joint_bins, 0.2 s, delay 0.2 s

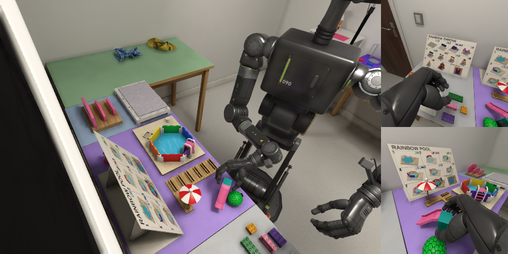R joints 17 -1 -53 92 -46 -103 127, 445 -49 89, 60 2 -80, 23 -96 15, 52, tips 15 13 124, 21 80 125, 4 81 125, -13 81 121, -27 83 109. L joints 42 69 -48 115 58 -42 76, 488 243 264, 16 -62 -76, -97 -26 0, 18, tips 15 -30 125, 21 -63 125, 4 -63 126, -12 -63 122, -27 -65 109. Torso joints 381. Base. Camera 965 69 884, -61 -38 -70, -58 81 8

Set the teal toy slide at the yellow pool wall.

128 128 128 128 128 128 128 103 128 130 128 128 125 128 128 125 128 128 125 128 128 126 128 128 128 128 128 128 128 128 46 128 128 128 128 128 128 128 128 128 128 128 128 128 128 128 128 128 128 128
